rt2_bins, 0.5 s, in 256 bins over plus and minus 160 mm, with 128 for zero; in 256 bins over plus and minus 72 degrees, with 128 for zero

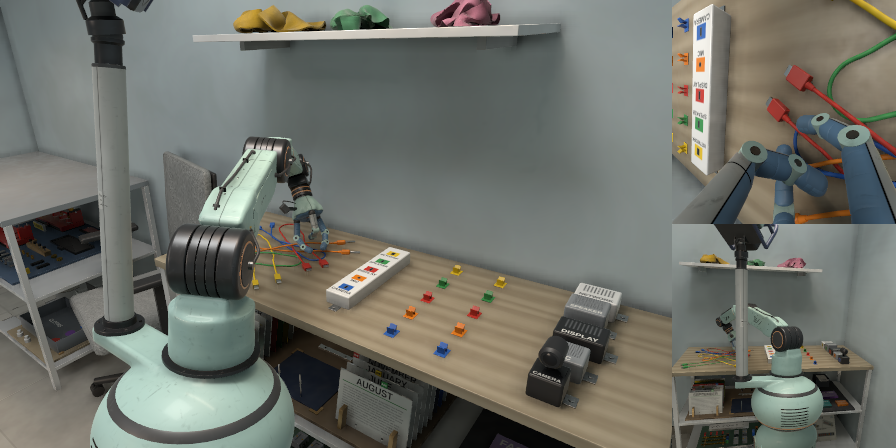R 488 215 44, -31 -56 -77, 38 67 -64, 34, tips 0 29 102, 20 12 147, -20 11 146. Base. Camera -478 -604 622, 73 57 -37, 60 -80 -3

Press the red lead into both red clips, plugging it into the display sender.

0 124 118 122 129 128 127 195 128 128 128 128 128 128 128 128 128 128 128 128
